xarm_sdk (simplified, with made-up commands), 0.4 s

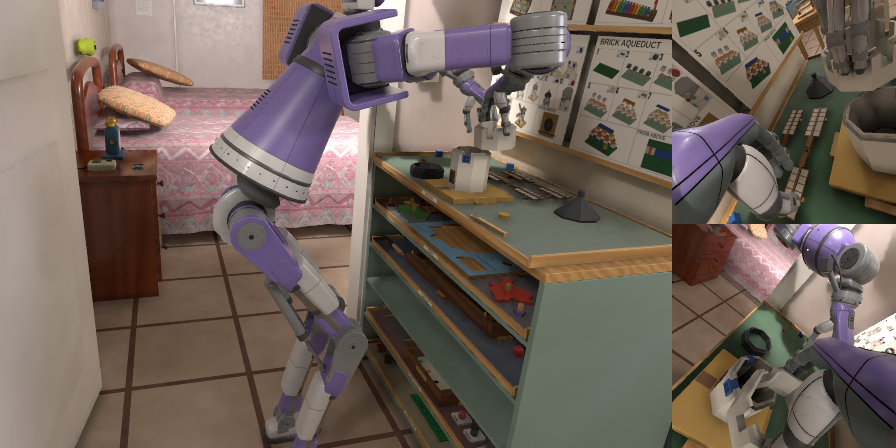R 463 -62 1008, 11 1 -99, 4 100 1, 92, tips 15 -6 124, 24 100 125, 6 101 125, -10 42 56. L 530 130 965, 0 0 -100, -71 71 0, 26, tips 15 -26 124, 24 -67 125, 6 -67 125, -10 -40 66. Base. Camera -337 -1264 1235, 29 89 -35, 96 -29 5
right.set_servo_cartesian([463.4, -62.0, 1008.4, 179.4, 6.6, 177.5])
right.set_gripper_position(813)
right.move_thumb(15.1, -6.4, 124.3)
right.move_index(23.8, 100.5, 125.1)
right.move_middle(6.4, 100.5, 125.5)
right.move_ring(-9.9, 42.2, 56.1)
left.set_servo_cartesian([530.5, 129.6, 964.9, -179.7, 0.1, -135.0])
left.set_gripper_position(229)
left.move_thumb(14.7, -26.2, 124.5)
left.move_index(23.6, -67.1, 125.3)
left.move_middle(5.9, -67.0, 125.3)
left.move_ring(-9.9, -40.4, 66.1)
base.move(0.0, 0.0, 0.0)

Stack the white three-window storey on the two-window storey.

right.set_servo_cartesian([450.7, -18.0, 1013.4, 181.0, 1.7, 206.5])
right.set_gripper_position(681)
right.move_thumb(15.8, 12.0, 126.9)
right.move_index(23.1, 89.5, 127.1)
right.move_middle(6.3, 93.1, 126.3)
right.move_ring(-9.9, 42.2, 56.0)
left.set_servo_cartesian([530.5, 129.8, 964.9, -179.7, 0.0, -135.0])
left.move_thumb(14.8, -26.1, 124.5)
left.move_index(23.5, -66.8, 125.4)
left.move_ring(-9.9, -40.4, 66.2)
